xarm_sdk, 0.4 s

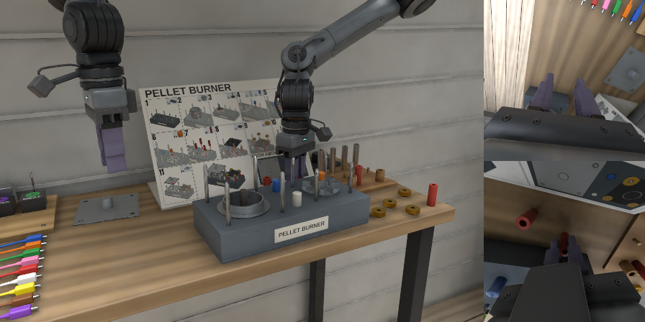R 364 -135 42, 0 0 -100, 40 -92 0, 16. L 258 279 187, 0 0 -100, 99 12 0, 36. Base. Camera -367 312 373, 88 -37 -31, -40 -92 -3
right.set_servo_cartesian([363.7, -135.5, 42.3, -179.9, 0.0, 23.6])
right.set_gripper_position(144)
left.set_servo_cartesian([257.8, 279.0, 187.2, -180.0, 0.1, 96.9])
left.set_gripper_position(326)
base.move(0.0, 0.0, 0.0)

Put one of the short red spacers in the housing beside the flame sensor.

right.set_servo_cartesian([355.3, -128.5, 109.9, -180.1, -0.2, 27.0])
right.set_gripper_position(79)
left.set_servo_cartesian([257.9, 278.8, 187.3, -180.0, 0.1, 96.9])
base.move(-0.1, 0.1, 0.0)
